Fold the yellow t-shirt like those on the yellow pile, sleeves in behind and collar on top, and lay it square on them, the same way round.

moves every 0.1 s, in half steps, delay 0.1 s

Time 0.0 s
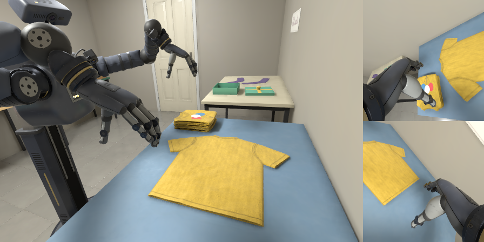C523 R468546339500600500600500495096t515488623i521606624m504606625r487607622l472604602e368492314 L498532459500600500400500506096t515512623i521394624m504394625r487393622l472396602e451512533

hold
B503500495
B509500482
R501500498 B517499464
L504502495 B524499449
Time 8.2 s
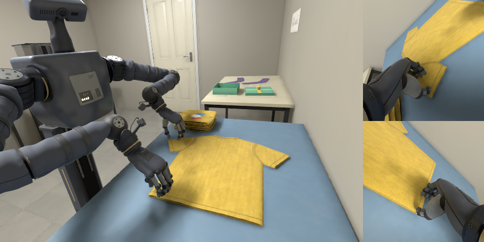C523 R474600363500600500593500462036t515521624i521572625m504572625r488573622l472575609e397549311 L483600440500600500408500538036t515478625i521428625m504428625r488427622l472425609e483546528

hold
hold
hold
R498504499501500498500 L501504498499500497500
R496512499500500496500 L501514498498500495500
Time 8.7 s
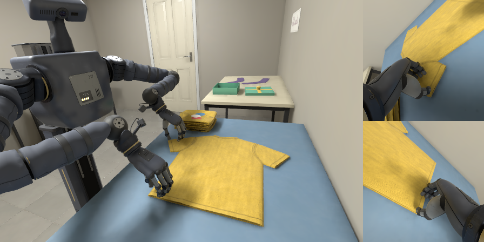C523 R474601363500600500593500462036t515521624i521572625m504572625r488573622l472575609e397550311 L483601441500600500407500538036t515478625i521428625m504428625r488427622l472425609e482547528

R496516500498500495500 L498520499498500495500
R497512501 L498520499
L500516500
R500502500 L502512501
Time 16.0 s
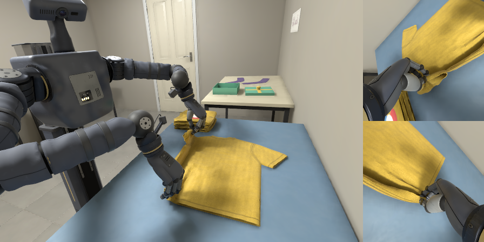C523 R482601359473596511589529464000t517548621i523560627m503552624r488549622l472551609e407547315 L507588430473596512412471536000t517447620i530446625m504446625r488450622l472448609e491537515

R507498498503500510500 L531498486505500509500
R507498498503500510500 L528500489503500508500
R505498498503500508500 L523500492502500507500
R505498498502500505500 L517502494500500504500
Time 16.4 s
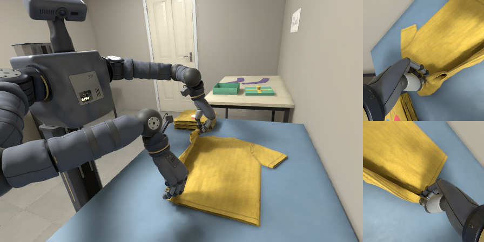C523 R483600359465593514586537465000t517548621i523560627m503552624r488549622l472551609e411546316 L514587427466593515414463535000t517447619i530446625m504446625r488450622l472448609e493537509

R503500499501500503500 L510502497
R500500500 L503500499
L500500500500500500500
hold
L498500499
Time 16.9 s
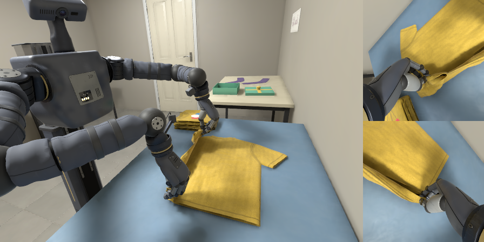C523 R484600359463592515585540465000t517548621i523560627m503552624r488549622l472551609e412546317 L516587427464592515415461535000t517447619i530446625m504446625r488450622l472448609e493537507

hold
hold
R501496498501502503500 L505496498501500503500
R503492497 L513496494502500505500
R505494498502500505500 L519500490504500506500
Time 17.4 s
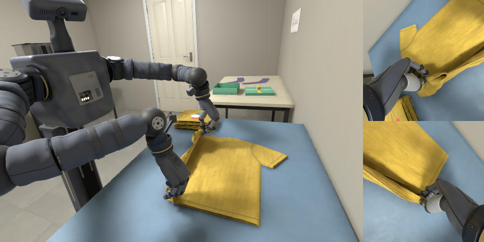C523 R484599358462591516584541465000t517548621i523560627m503552624r488549622l472551609e412546317 L517586426462591516416459535000t517447619i530446625m504446625r488450622l472448609e494537506

R505500498503500508500 L523506490503500508500
R507504498503500510500 L526512489503500510500
R507504498505500510500 L528516489505500510500
R508504497505500510500 L530520490505500510500
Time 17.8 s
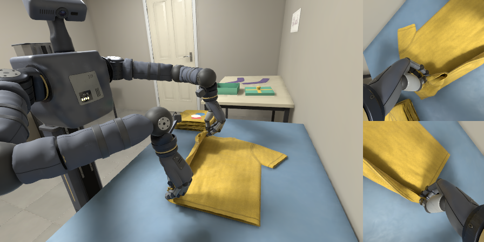C523 R485599358457588518582547466000t517548621i523560627m503552624r488549622l472551609e414546318 L522588424456588518419453534000t517447619i530446625m504446625r488450622l472448609e495537500

R508504497505500510500 L530522488505500510500
R507506498504500512500 L528524489505500510500
R507506498504500512500 L523526490505500510500
R505504498505500510500 L521526491505498510500
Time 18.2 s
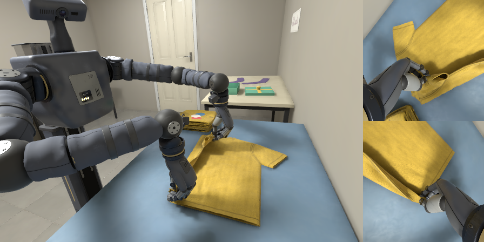C523 R486600358449584521577555468000t517548621i523560627m503552624r488549622l472551609e418546321 L528593421449583522423444532000t517447619i530446625m504446625r488450622l472448609e495538491

R503504497505500510500 L520526493505498510500
R505504498505500510500 L516524493503500508500
R504504500503500508500 L510520495504500506500
R503504499502500505500 L508516497502500505500
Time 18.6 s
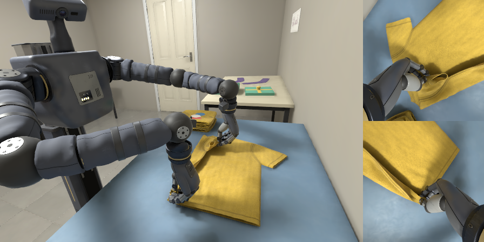C523 R487601357443578524572562470000t517548621i523560627m503552624r488549622l472551609e421546323 L531598420443578524427438529000t517447619i530446625m504446625r488450622l472448609e495540482

R501504498502500505500 L505512498500500504500
R500502500 L503508499501500503500
hold
hold
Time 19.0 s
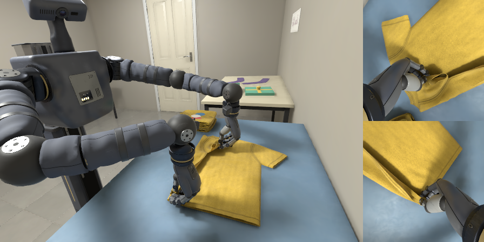C523 R487602357441576525571564471000t517548621i523560627m503552624r488549622l472551609e423546325 L532601419440576525429435529000t517447619i530446625m504446625r488450622l472448609e494540477

hold
R505500498 L509500499
R510500497500498500500 L516502498498500499500
R512502496e510494506 L516502493
R512502496e509494506 L513502494
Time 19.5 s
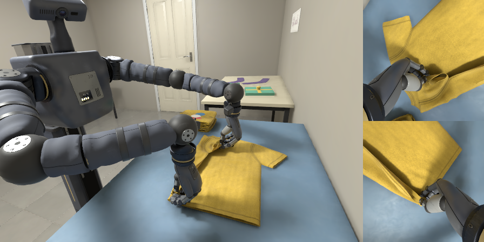C523 R488602357441577525571564471000t517548621i523560627m503552624r488549622l472551609e423546325 L533601419440576525429435529000t517447619i530446625m504446625r488450622l472448609e494540475

R508502497e505498504 L510502495501502498500
R503500497e502498501
hold
hold
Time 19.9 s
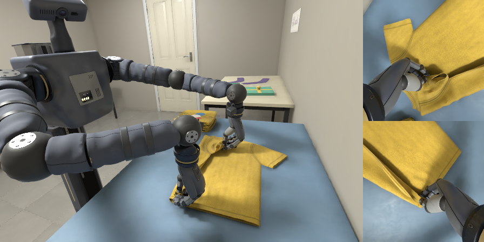C523 R490602356440576524571564471000t517548621i523560627m503552624r488549622l472551609e425545326 L536602418441577525429436529000t517447619i530446625m504446625r488450622l472448609e493540472

hold
R502498501 L503498499499498502500
R503498499498502499500t501517490i497482492m501498498r499505500l499505501 L504498500t501488492i491511495m501504497r499495500l499496501
R505498498t499495500i498498497m501510501r500511500l497513501 L503496497t499510502i492498499m500492500r499486501l499489501
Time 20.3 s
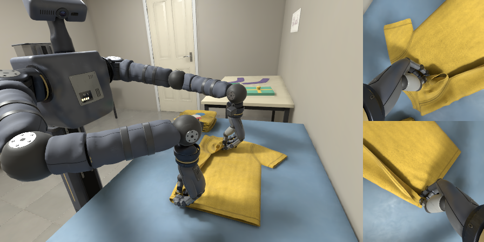C523 R490602356440577524571564471000t517548621i523560627m503552624r488549622l472551609e425545326 L536601418440577524429436529000t517447619i530446625m504446625r488450622l472448609e493540471

R505498498500500500500t498476503i499510499m501517501r500523501l500519501 L503496497t498529505i493484500m500483501r500481501l500482500
R503496499t498471504i499512499r501516500l501517500 L505496498t500533506i495483500m500484501r501487500l501483499
R503496499t498475503i500513500m500514501l502509499 L504498500t501531504i497485500m501488500r501491499
R507496498499500497500t499490501i500505500m500506501r500505499l501506499 L505496498499500497500t500512501i499494500m501495500r500494499l501494499
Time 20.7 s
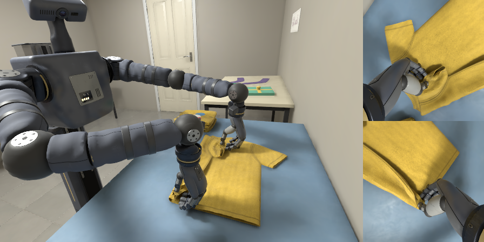C523 R491601355441577524571564470022t516530624i521567625m504567625r487568623l471569610e426545327 L537601418440576524429435529022t515469624i522433625m503432625r487433623l472432610e493539469

R510494497497500492500t500498500 L510494497497500492500t500502500i500499500m500499500
R512492496495500490500t500501500 L512492496495500490500i500501500l500498500
R515490495495500490500 L515490495495500490500i500501500m500501500
R518488492494500487500t500501500 L518488492494500487500t500499500e504488512
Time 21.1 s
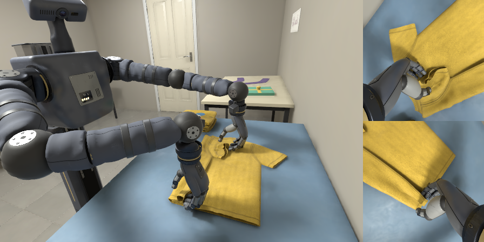C523 R494600355444580523574560469037t515520624i521572625m504573626r488573622l472574609e425544326 L539600417444580523426439530038t515480624i521427625m504427625r487427622l473426609e493539471

R519486490493500484500 L520486493495500485500
R521482491494500483500 L521482491494500483500
R523480492494500483500 L523480490492498482500
R524478492494500483500 L525480491492500482500
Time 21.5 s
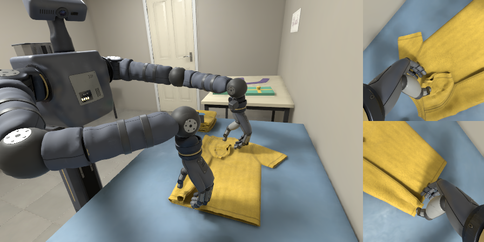C523 R498597353454587519580550467036t515521624i521572625m504573626r488573622l472575609e425542325 L544597415453586519420449533037t515479624i521427625m504428625r487427622l472425609e494537474

R523480492494500483500 L524480492494500483500
R521480489494500483500 L521478491493500484500
R521478491493500484500 L521478491493500484500
R518480492492500486500 L517480494495500485500
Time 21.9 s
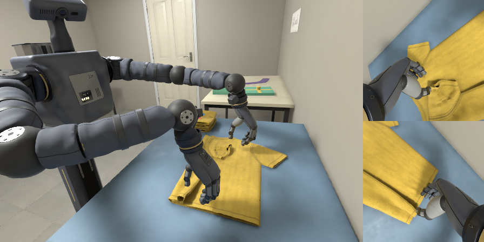C523 R504593350466593514586537465036t515521624i521572625m504573626r488573622l472575609e424541324 L550592412465593514414462535037t515479624i521427625m504428625r487427622l472425609e495535477

R515482495494500487500 L517484496494500487500
R513486494495500490500 L513486494495500490500
R510488495497500492500 L510488495497500492500
L505494498
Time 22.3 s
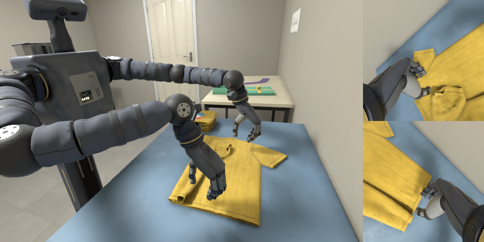C523 R508589349474596510589527463036t515521624i521572625m504573626r488573622l472575609e423540323 L554589411474596510411472536037t515479624i521427625m504428625r487427622l472425609e495534479

R502498501
hold
hold
B501500500
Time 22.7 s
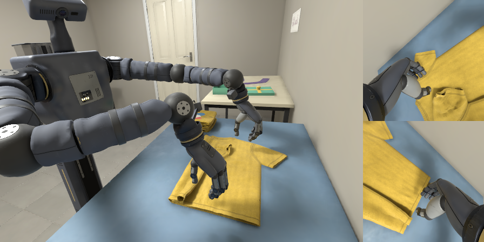C523 R509588348476597509589526463036t515521624i521572625m504573626r488573622l472575609e423539323 L555588411476597509411474537037t515479624i521427625m504428625r487427622l472425609e495534479

B509500500
B523500501
B534500505
B534501510
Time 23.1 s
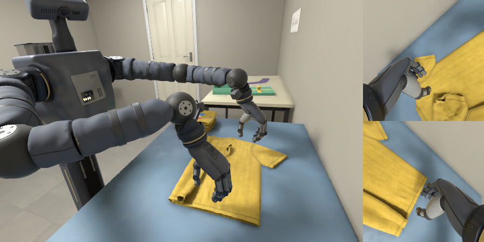C523 R512588344477597509589525461036t515521624i521572625m504573626r488573622l472575609e425539320 L559587405476597510411474538037t515479624i521427625m504428625r487427622l472425609e500534475

B525501510
hold
hold
L482486508
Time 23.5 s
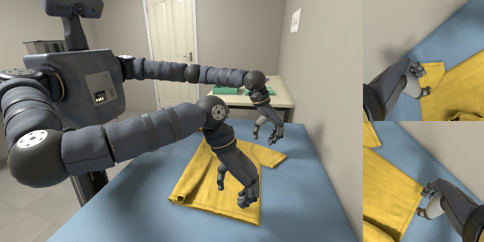C523 R526590343475596510589527464036t515521624i521572625m504573626r488573622l472575609e437539317 L571590405474596510411473536037t515479624i521427625m504428625r487427622l472425609e509534474

R484490502
hold
hold
hold
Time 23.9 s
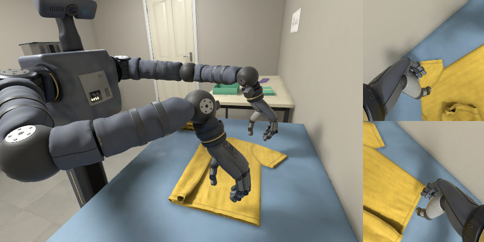C523 R521587343477597509590525463036t515521624i521572625m504573626r488573622l472575609e437539317 L567587405476597509410474537037t515479624i521427625m504428625r487427622l472425609e509533474

hold
hold
hold
R506502496499500497500 L507502498499500497500 B500500500
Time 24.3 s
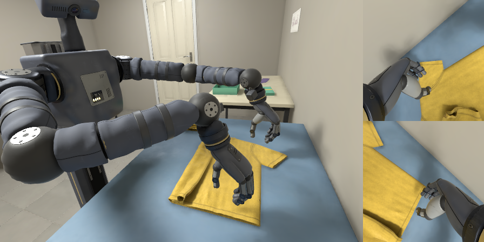C523 R522588343476597509589525463036t515521624i521572625m504573626r488573622l472575609e437539317 L568588405476597509411474537037t515479624i521427625m504428625r487427622l472425609e509534473

R515506495498500495500 L517508496498500495500
R517506494497500492500 L519506495497500492500
R518504492497500490500 L520504493497500490500
R521508491496500488500 L523508492496500488500
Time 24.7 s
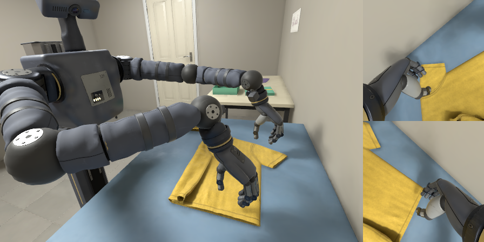C523 R525589342480598508590522463036t515521624i521572625m504573626r488573622l472575609e437540317 L571589404479597508410478537037t515479624i521427625m504428625r487427622l472425609e509534473

R523514490494500487500 L525512491494500487500
R523518492494500487500 L529518492494500487500
R520522493494500487500 L526522493495500485500
R516524493495500485500 L520524493495500485500
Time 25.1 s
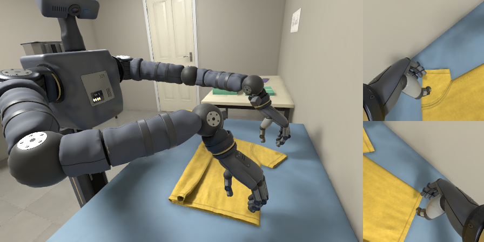C523 R531592339490599504592511462036t515521624i521572625m504573626r488573622l472575609e437542318 L578592402489599504408489538037t515479624i521427625m504428625r487427622l472425609e508536470

R513526494495500485500 L516526493495500485500
R509526495496500488500 L510528495494500487500
R505524498495500490500 L507526498495500490500
R502520501497500492500 L504522501497500492500
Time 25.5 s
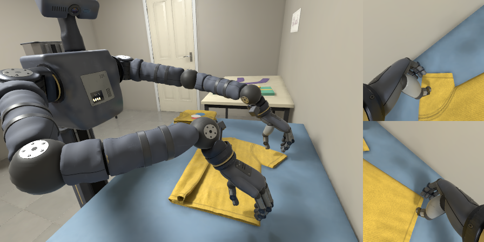C523 R534598338500600500592500462036t515521624i521572625m504573626r488573622l472575609e436546318 L582598400499600500408499538037t515479624i521427625m504428625r487427622l472425609e508540471

R499514502498500493500 L500516500498500493500
R497508501 L498508499
L498502499498500499500
hold
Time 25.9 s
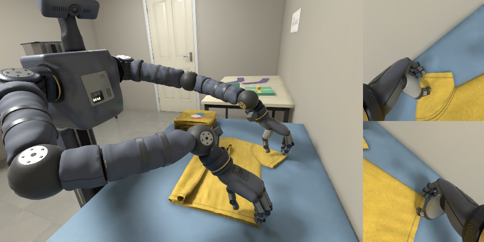C523 R534601338504600499592496462036t515521624i521572625m504573626r488573622l472575609e434548318 L582601400503600499408503538037t515479624i521427625m504428625r487427622l472425609e507542472

hold
R500500500 L499502502
R501508496 L502512501
R504516495 L504522500
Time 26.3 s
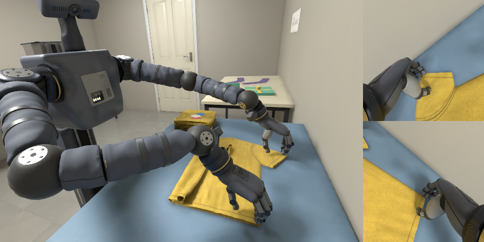C523 R534601338504600499592496462036t515521624i521572625m504573626r488573622l472575609e434548318 L582601400503600498408504538037t515479624i521427625m504428625r487427622l472425609e507543473

R503516499 L504524500
R500510500 L502520501
L500514500
R500504500 Lt500499500
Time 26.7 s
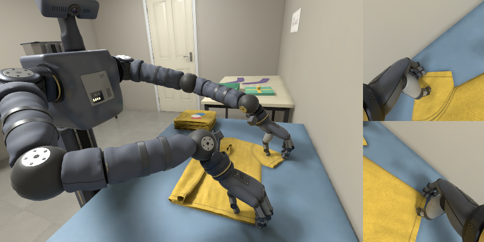C523 R534604337504600499592496462036t515521624i521572625m504573626r488573622l472575609e434550318 L583605400503600498408504538037t515479624i521428625m504428625r487427622l472425609e506545471

L500512500502500501500
R503506499
R503504499 L501510503
R502504501
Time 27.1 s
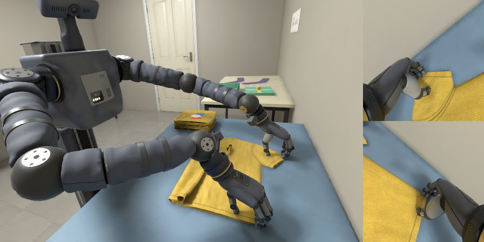C523 R534605337504600499592496462036t515521624i521572625m504573626r488573622l472575609e434550319 L583605400503600499408503538036t514479624i521428625m504428625r487427622l472425609e506545470

R502504501 L501508503
R500506500 Lt501499500
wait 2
R503504499t501500500 Lt501500501
hold
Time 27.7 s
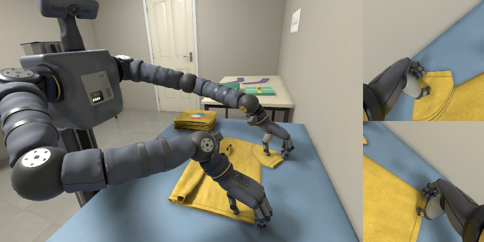C523 R534605337504600499592496462036t515522624i521572625m504573626r488573622l472575609e434550319 L583605400503600499408503538036t515479624i521428625m504428625r487427622l472425609e506545470

hold
R500506500 L499510502
R497506501m500499500r500497500l500497500 L497510503t501498500i500502500m500502500r500502500l500502500
R496506500t501507499i500497499m500497499r500494500l500494500 L497510503t501493499m500501500r500506500l500506500
R497508501t501515497i500492499m500495499r500494500 L497510503t501487497i500506499m500503499
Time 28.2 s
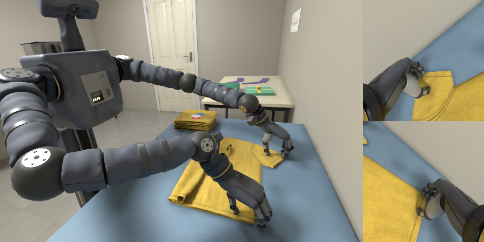C523 R534605337504600499592496462035t515522624i521572625m504572626r488573622l472574609e434550319 L582605400503600499408503538034t515477625i521428625m504428625r487428622l472425609e506545471

R497508503t502525493i499486497m500493498 L495510502t502478494i500510498m500505499r500504500l500505500
R497506503t503531487i499483495m500490497r500497500l500498500 Lt502474491i500514497m500508498r500502500
R496504500t503524490i499486496m500491498r500496500l500496500 L497506503t502477490i500513496m500508498r500502500l500503500
R496504500t502512495r500495500l500495500 L494506504t501486494i500510497m500507498r500504500l500503500
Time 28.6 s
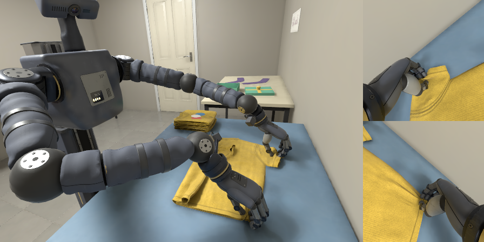C523 R533606338503600499592496462003t516544618i520561623m504565623r488566622l472569609e433551318 L582606401503600499408503538006t517457619i521438623m504434624r487433622l472432609e506545472

R496504500t501509497m500495499r500496500l500495500 L494506504t501492497i499508498m500504500r500505500l500504500
R495506502t501508497i500489497m500494499r500496500l500496500 L495508502t501491497i499509498m500503500
Rt501507498i500490497r500496500l500497500 L495510502i499510498m500503500r500503500l501504500
R496508500499500502500t501509497i500488497m500494499l500497500 Lt501490496i500512497m500504499r500503500
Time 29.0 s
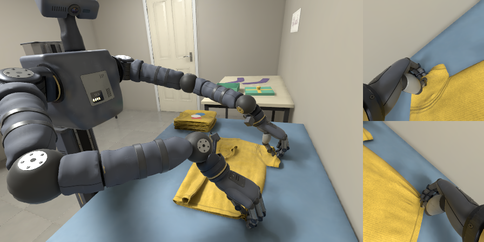C523 R532606338504600499592496462000t516547618i520561624m504561624r488561622l472563609e433551318 L581606401504600498408504538000t517452618i521439624m504439623r487438622l472436609e507545473

R495508502t501510496r500497500 L494512504m500504499r500503500l500503500
R495508502t502514494i500486496m501493498l500497500 L494512504t502486494i500514496m500505499r500503500l500503500
R496510500t502515493i500485495m501493498r500498500 L494512504t502484493i499515495m500505499
R496510500t502518491i500483494m501492497r500498500 L494514504t502481490i499517493m500505498r500502500l500502500
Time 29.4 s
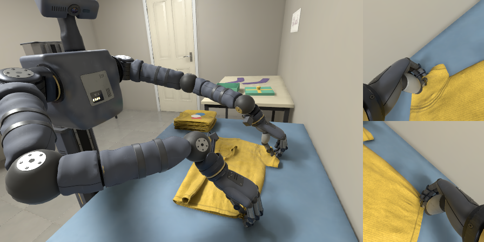C523 R532605339504600498592496462000t517547619i521560625m504559624r488557622l472560609e432551318 L580605401504600498408504538000t517452619i521439625m504442623r487442622l472440609e507545475

R493510502t503522488i499481492m500490496r500498500l501498500 L494514504t502478488i498520492m501506498r500502500l500502500
R493510502t503522487i498480491r500498500 L494514504t502478487m501506498r500502500l500502500
R493510502t503522487m500491496r500498500l500498500 L491512505i499521492
Ri499479491l500498500 L493514506t503477487m500507498r500502500l500501500
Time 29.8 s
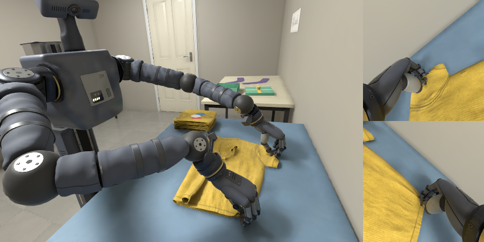C523 R531605339504600498592496462000t516548619i521559625m504556624r488555622l473557609e432551317 L579605401504600498408505538000t516451620i520439625m504444623r487444622l472442609e507546476

R497510501m501491497 Li499522491l500501500
Rt503522488r500499500 L497512501t502477486m500507497l500501500
Rt502522487i497479491l500499500 Lt503477486i498523491r500501500l500502500
Rt501523487m501493497r500498500l500499500
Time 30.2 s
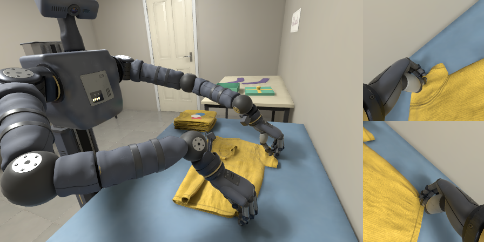C523 R530605339504600498592496462000t519549619i523559625m504554623r488553622l472555609e431551317 L578605402504600498408504538000t516451620i518439625m504446623r487446622l472444609e507546477

R500512500i499478491
Rm501493497l500499500 Lt502476486r500501500
Lm501505498
Rt503523486m501492496r500499500l500499500
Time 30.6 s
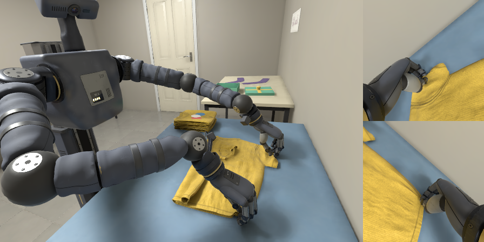C523 R530605339504600498592496462000t517550620i516559625m504553624r488552622l472554609e431551317 L578605402504600498408504538000t518451620i521439626m504447623r487447622l472445609e507546477

Ri503477490 Li499524490m501506497l500501500
Lt502476485m500506497
Lr500501500
Ri495477490l500499500
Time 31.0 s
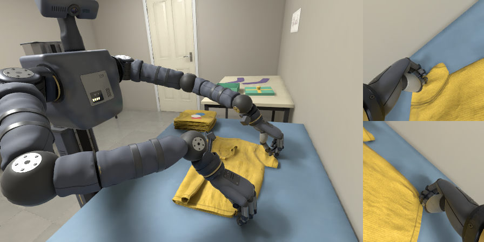C523 R530605339504600498592496462000t521551619i524559626m505550622r488551622l472553609e431551317 L578605402504600498408504538000t519451620i521439626m505447623r487447622l472446609e507546477

Rt498522487m500497499r500499500
hold
Ri495476490
Rt499522487m500497499l500499500
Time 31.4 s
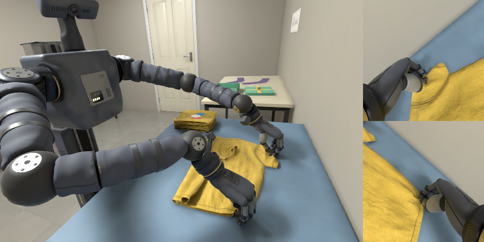C523 R530605340504600498592495462000t521552619i524559626m505547621r488550622l472552609e431551317 L578605402504600498408504538000t519450620i521439626m504448623r487448622l472446609e507546477

Ri496475489
Rr500499500
hold
hold
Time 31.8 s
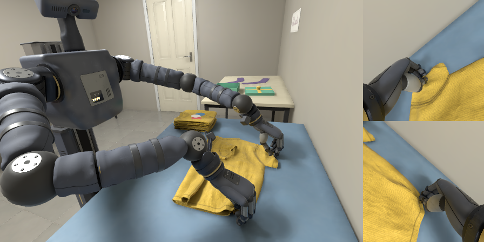C523 R530605339504600498592495462000t517555618i523559626m505546621r488550622l472551609e431551317 L578605402504600498408504538000t519450620i521439626m504448623r487448622l472446609e507546477

hold
Lt501476486
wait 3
Li498525490
hold
hold
Lt500476485m500504498r500501500l500501500
